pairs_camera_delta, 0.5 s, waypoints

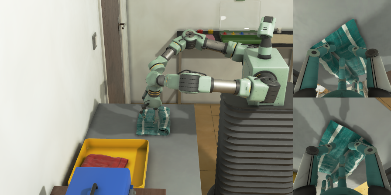R 33 44 2195, -9 88 46, 99 12 -3, 38, tips 0 -27 146, 23 14 146, -24 13 146. L 23 120 2043, -9 89 45, -99 -11 1, 38, tips 0 27 147, 23 -14 147, -23 -14 146. Base. Camera 1891, -2 -89 -45

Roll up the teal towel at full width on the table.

R: position x=-50 y=+19 z=+16 rotation rx=-0.8 ry=+3.8 rz=-6.3 grip=+1 thumb thumb_x=+0 thumb_y=+0 thumb_z=+0 index index_x=+0 index_y=+0 index_z=+0 middle middle_x=+0 middle_y=+0 middle_z=+0 | L: position x=-51 y=+20 z=+15 rotation rx=-0.5 ry=+4.1 rz=-6.3 grip=+1 thumb thumb_x=+0 thumb_y=+0 thumb_z=+0 index index_x=+0 index_y=+0 index_z=+0 middle middle_x=+0 middle_y=+0 middle_z=+0 | base forward=+0 left=+0 turn_left=+0.0
